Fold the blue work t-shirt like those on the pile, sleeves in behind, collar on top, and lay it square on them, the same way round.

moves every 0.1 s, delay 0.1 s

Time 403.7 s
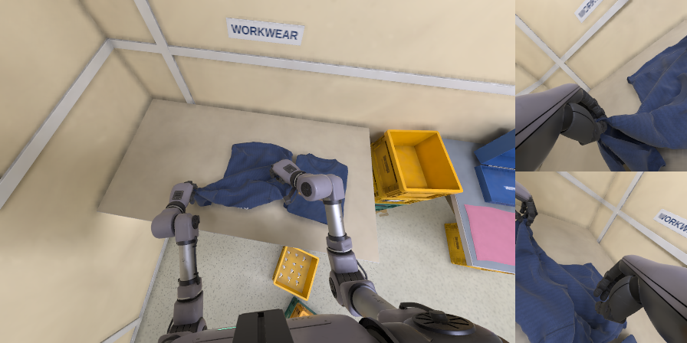C568 R516673312485599504447489584009t510535623i521557625m505559626r488558621l470558609e565654220 L427686300497596526498526403000t515451621i522440626m505442625r489447622l471446609e448653187

R502512506489502498500r500503500
R502511507490502499500t502495500i501506500m500505499r499506500l499506500
R503512507490502499500t502499500i500502500m500501499r500502500l500502500
R503512506489502498500t501496500i500504500m500504499r500504500l499504500
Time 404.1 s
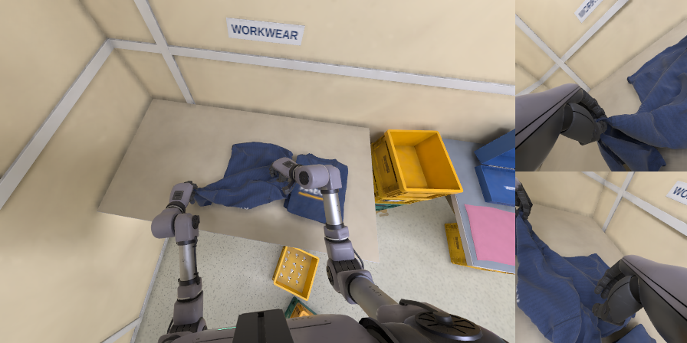C568 R517678314486598488449503586018t513530624i522563625m505563626r488563621l468564609e564653228 L427687300497596526498526403000t515451621i522440626m505442625r489447622l471446609e448653187

R501512506489502498500t501498500m500502500
R501512507490502499500t501495500i501506500m500506500r500505500l499505500
R502512507490502499500t501498500i500502500m500502500r500502500l500502500
R503512507489502499500t501496500i500504500m500504500r500505500l499504500
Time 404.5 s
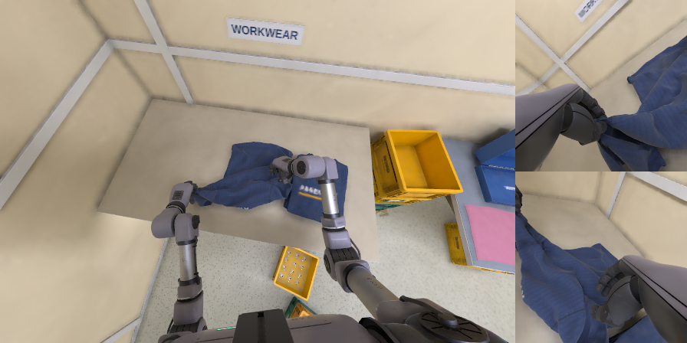C568 R518683316488596474452517586025t514527624i522567625m505567625r487567621l468568609e562652234 L427687300497596526498526403000t515451621i522440626m505442625r489447622l471446609e448653187

R502512506489501499500t501498501m500502500r500503500
R502512507490501498500t501495501i500505500m500505500r500505500l499505500
R502512507490502498500t500498500i500502500m500502500r500502500l500502500
R502512506489502498500t500496500i500504500m500504500r500504500l499504500
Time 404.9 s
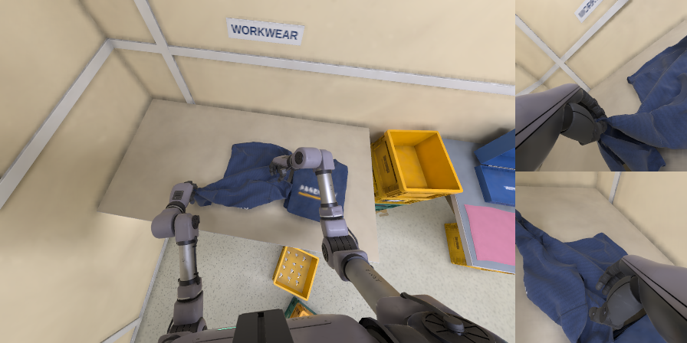C568 R519688318489591459454532583033t515523625i523571625m505571625r487571621l467572609e561649242 L427687300497596526498526403000t515451621i522440626m505442625r489447622l471446609e448653187

R502511506490502499500t500493500i501506500m500506500r499506500l499506500
R501507504t500490500i501509500m500509500r499509500l498509500
Rt500491500i501509500m500509500r499508500l498508500
R501501499500500500500
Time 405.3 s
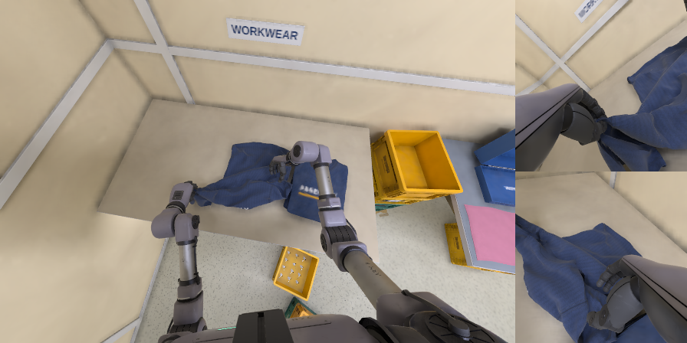C568 R519691320489585449456541580049t515515624i523579625m505579625r486579622l465580609e560647249 L427687300497596526498526403000t515451621i522440626m505442625r489447622l471446609e448653187

hold
Rr500501500
R500501500i500499500
R501508500500502500500m500499500
R502515499500504500500t500501500l500499500
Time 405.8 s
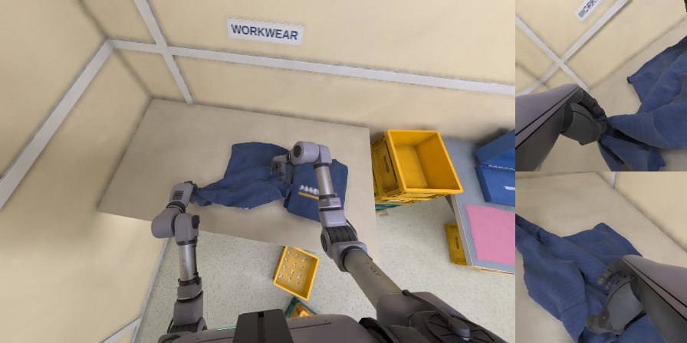C568 R520692320488585449457541580057t515511624i524583625m505583625r486583622l464583609e560647249 L427687300497596526498526403000t515451621i522440626m505442625r489447622l471446609e448653187

R503518498501505500500
R503518498501505501500r500499500
R502516498500505501500
R502514498500505501500
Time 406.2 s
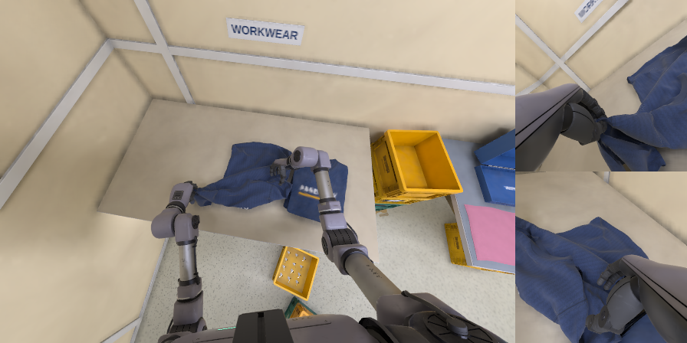C568 R521700319484585451462541583056t515511624i524582625m505582625r486582622l465582609e561648246 L427687300497597526497526403000t515451621i522440626m505442625r489447622l471446609e448653187

R501513498501505501500i500499500m500499500
R501513498501504500500
R500512499
R499511499500501500500
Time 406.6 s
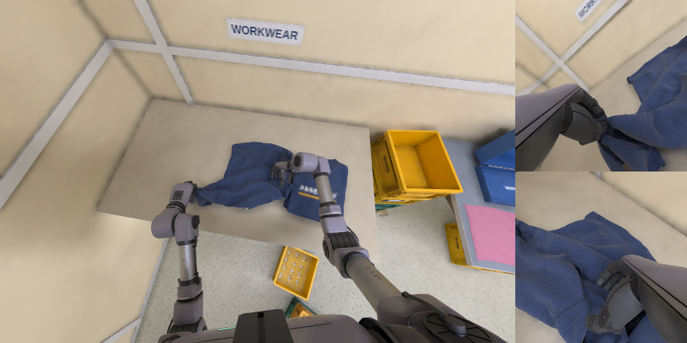C568 R521705318480586452467540586055t515512624i524581625m505582625r486582622l465582609e562649244 L427687300497597526497526403000t515451621i522440626m505442625r489447622l471446609e448653187

R499509499
R499508498
R499504498
R498502497
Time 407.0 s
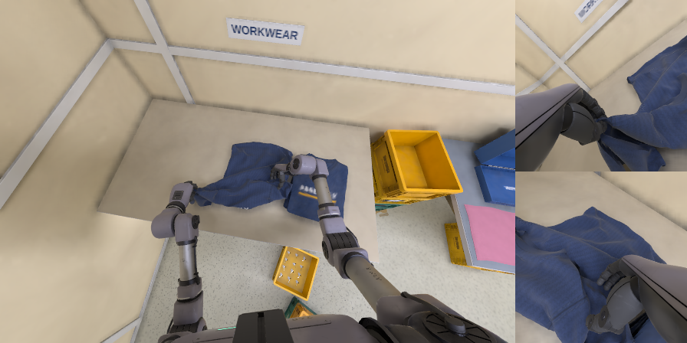C568 R521709318480586452468540586055t515512624i524581625m505581625r486582622l465582609e561649244 L427687300497596526497526403000t515451621i522440626m505442625r489447622l471446609e448653187

R498501496
R497501495
R496501495
R496500494
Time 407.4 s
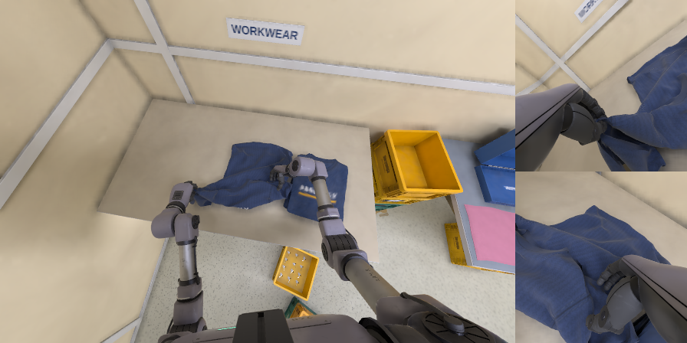C568 R520710316480586452468540586055t515512624i524581625m505581625r486582622l465582609e561649242 L427687300497596526498526403000t515451621i522440626m505442625r489447622l471446609e448653187

R495500493
R495501492
R495501492
R494500492
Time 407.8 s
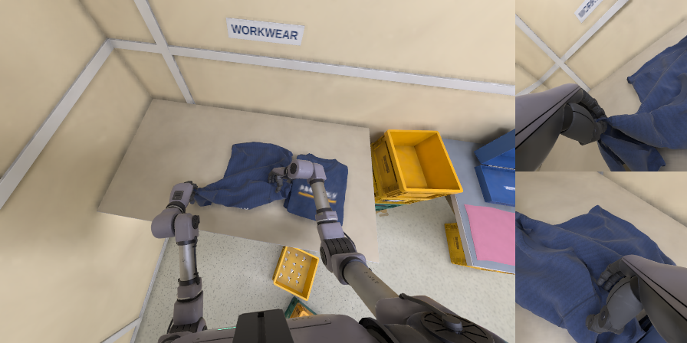C568 R518710313480586452468540586055t515512624i524581625m505581625r486582622l465582609e560650239 L427687300497597526497526403000t515451621i522440626m505442625r489447622l471446609e448653187

R494500491
R494500490
R496500494
hold
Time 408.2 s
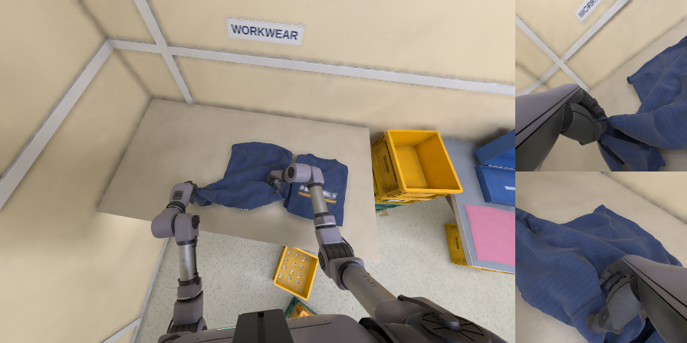C568 R515710309480586453468540586055t515512624i524581625m505581625r486582622l465582609e558652235 L427687300497597526497526403000t515451621i522440626m505442625r489447622l471446609e448653187

hold
hold
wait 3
R499501499
hold
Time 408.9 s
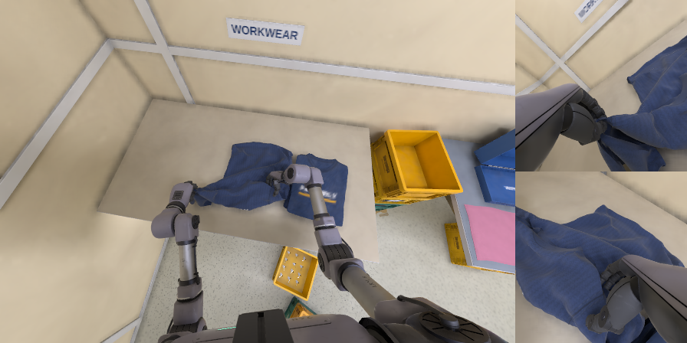C568 R515710309480586452468540586055t515512624i524581625m505581625r486582622l465582609e558652235 L427687300497596526497526403000t515451621i522440626m505442625r489447622l471446609e448653187

hold
hold
Rt500502500i500498500m500498500r500498500l501498500
R499500499501499500500t500504500r500495500l501496500
R499500498t501519497i499490499m500495499r501494500l501494500
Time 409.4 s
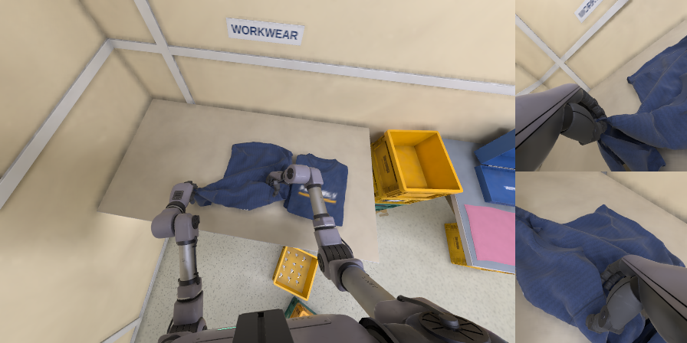C568 R514710309480586453468540586053t515513624i524580625m505581625r486581622l465581609e557652235 L427687300497596526497526403000t515451621i522440626m505442625r489447622l471446609e448653187

R499501498501499500500t500502500i500498500m500497500r500498500l500498500
R500500499501499500500t500501500i500497500m500495500r500497500l501497500
R500500499501499500500t500502500i500498500m500499500r500495500l501496500
R499500499501499500500t501520496i499489499m500495499r501494500l501495500
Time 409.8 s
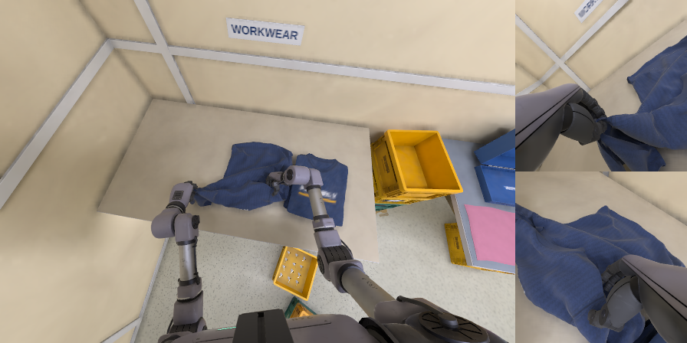C568 R514710308481587454466539586041t515519624i523575625m505576625r487576622l466576609e557652234 L427687300497596526497526403000t515451621i522440626m505442625r489447622l471446609e448653187

R499501499501499500500t500500501i500499500m500498500r500499500l500498500
R499501499501499500500t500497501i500498500m500496500r500497500l501497500
R500500499501499500500t499495502i500498501m500496501r500496500l501496500
R499500499501499500500t500502500i500497500m500496500r500495500l501495500
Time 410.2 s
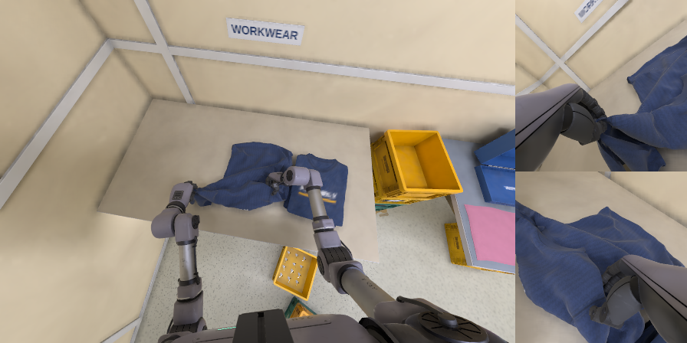C568 R514710308482587455465537586032t515524624i523571625m505572625r487571622l467572609e557652233 L427687300497596526497526403000t515451621i522440626m505442625r489447622l471446609e448653187

R499500499501499500500t500504500i500496500m500495500r500495500l501495500
R499500499501499500500t500504500i500496500m500495500r500496500
R500500499501499499500t500508498i500497499m500498499r500496500l501496500
R500500499501499499500t502525491i499488496m500494497r500496500l501496500
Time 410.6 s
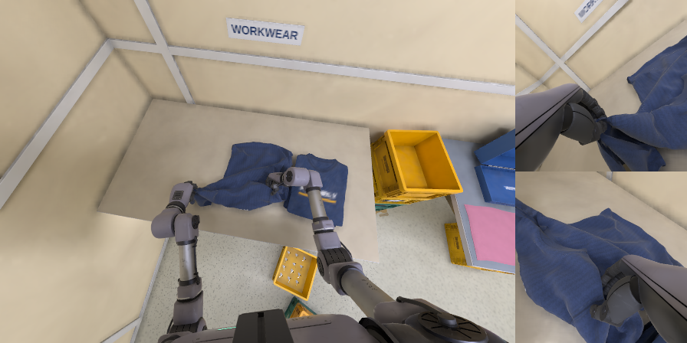C568 R514710307483588456464536586022t515529624i522565625m505566625r488565622l468566609e557652232 L427687300497596526497526403000t515451621i522440626m505442625r489447622l471446609e448653187

R500500499501499500500t505538482i498480493m500489496r500496500
R499500500501499500500t505533482i498481493
R500500500502499500500t504526485i499483493m500491497r500498500l500498500
Rt504527484i498481492m500490496r500497500l501497500
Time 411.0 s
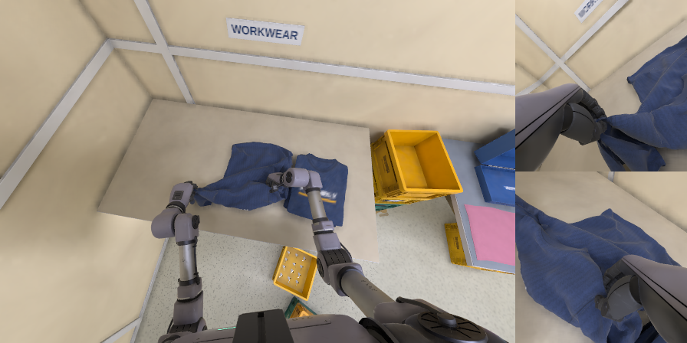C568 R514710307484589457463535586001t516545620i522560623m505562624r488561622l469562609e557653231 L427687300497596526497526403000t515451621i522440626m505442625r489447622l471446609e448653187

R500500499i498480492m500489496r500497500l501496500
R499500500501499500500t505528483r500497500
Ri498479492m500488496r500497500
R500500499t505529482i498478491m500488496l500498500
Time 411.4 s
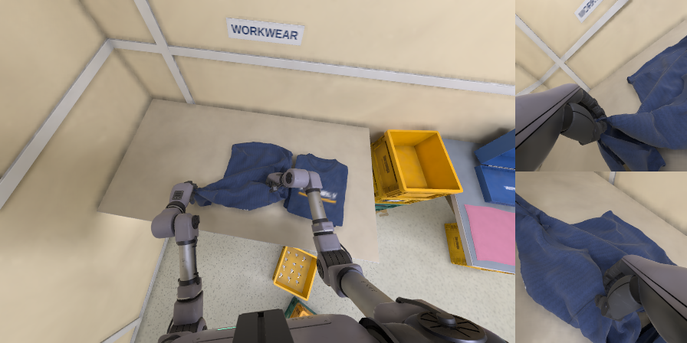C568 R513710307484590459462533586000t516545620i522560624m505561624r488558622l470558609e557653231 L427687300497596526497526403000t515451621i522440626m505442625r489447622l471446609e448653187

Rr500498500
Rt505531481i498478490m500487495r500498500l500498500
Rr500498500
Ri498477490r500498499l500499500
R500499500r500498499l500499500
Rt505532480m500486494l500499500
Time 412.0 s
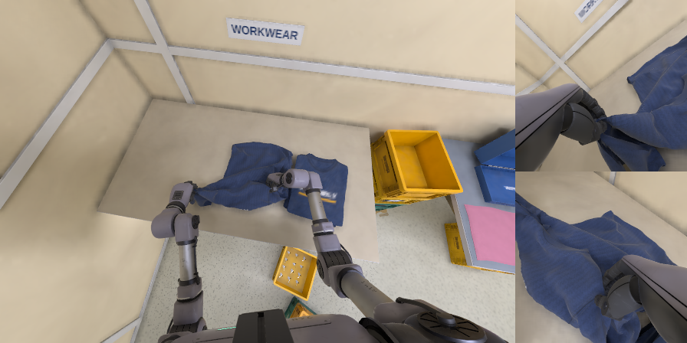C568 R513710307484590459462533586000t516545621i521559625m505560625r489555622l470556609e557653230 L427687300497596526497526403000t515451621i522440626m505442625r489447622l471446609e448653187

Rr500498500l500499500
Ri498476489l500499500
Rl500499500
Rm500486494
hold
Rt505533480
R500497500502500500500
R501492500504499500500r500498500l500499500
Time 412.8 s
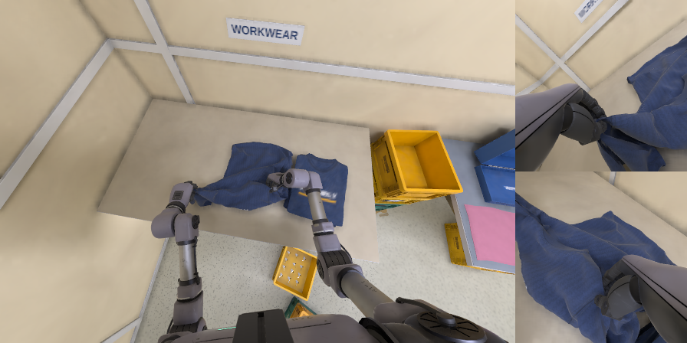C568 R513710307484590459462533586000t516545621i521559625m505560625r489554622l470554609e557653230 L427687300497596526497526403000t515451621i522440626m505442625r489447622l471446609e448653187

R501489499505499500500m500485493
R501488499505500499500t506533479i498475488
R501488499505500499500r500498499
R500488499505499500500
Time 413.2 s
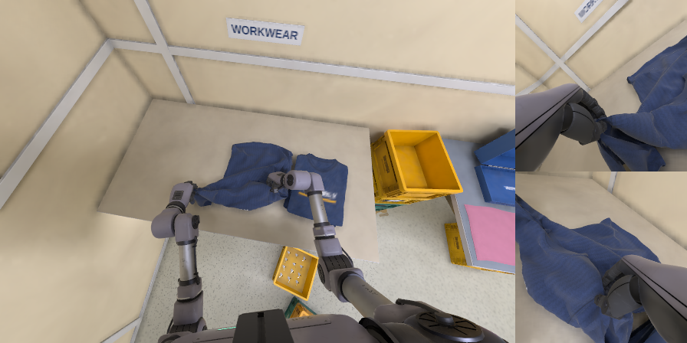C568 R514705307485593466461526588000t516545621i521559625m505560626r489554623l471553609e557653226 L427687300497597526497526403000t515451621i522440626m505442625r489447622l471446609e448653187

R501488500505499500500
R501489500505499500500
R501489500505499500500
R501489500504499500500
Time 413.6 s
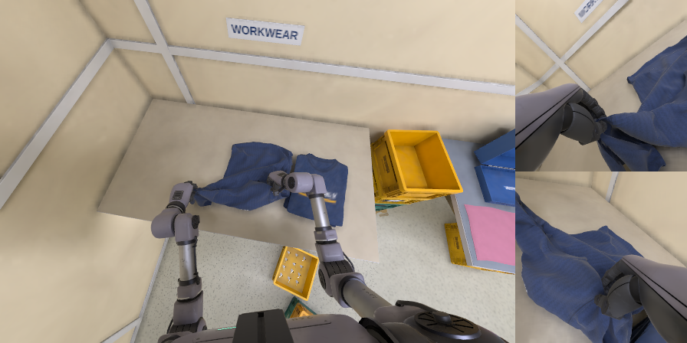C568 R514701307486595473460520590000t516545621i521559625m505560626r489553622l471553609e558654223 L427687300497596526497526403000t515451621i522440626m505442625r489447622l471446609e448653187

R501488499505500500500
R501488499505500500500
R501489499505499500500
R501488500505499500500
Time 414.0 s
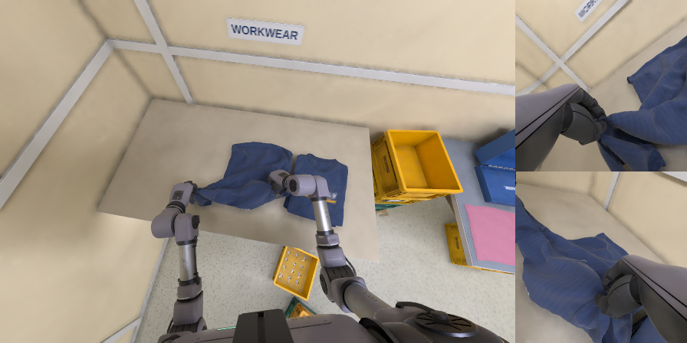C568 R515695307486597480460513591000t516545621i521559625m505560626r489553622l471553609e558654219 L427687300497597526497526403000t515451621i522440626m505442625r489447622l471446609e448653187

R501488500505500500500
R501489500505500500500
R501493500503499500500
R500497500
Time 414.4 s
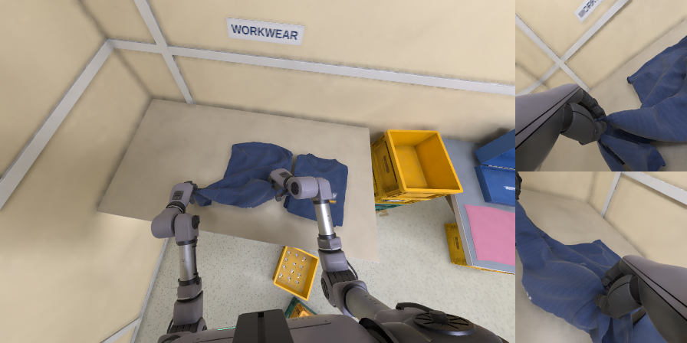C568 R515691307486598487459506591000t516545621i521559625m505560626r489553622l471553609e559654217 L427687300497597526497526403000t515451621i522440626m505442625r489447622l471446609e448653187

hold
Rm500485493
hold
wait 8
R501498500501500500500 L500499501
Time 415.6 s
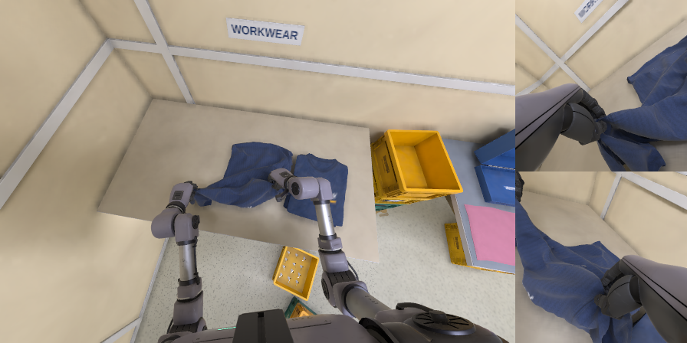C568 R515690307486598488458506591000t516545621i521559625m505560626r489553622l471553609e559654217 L427687300497596526497526403000t515451621i522440626m505442625r489447622l471446609e448653187

R502490504503500500500 L499493504
R503481508506499500500 L498486507501500500500
R502477511507499501500 L497482510502500500500
R502476511507499501500 L497482509
